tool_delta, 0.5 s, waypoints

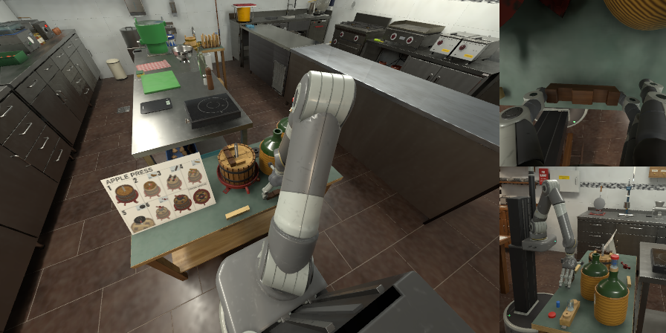R 150 793 509, 0 100 0, 91 0 41, 123, tips 0 -75 177, 30 105 171, 0 72 180, -30 109 170. Base. Camera 834, 0 75 66, 100 0 0

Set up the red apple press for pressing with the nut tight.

R498479407499500472485t500525502i500493503m500459499r500500500 B500500500
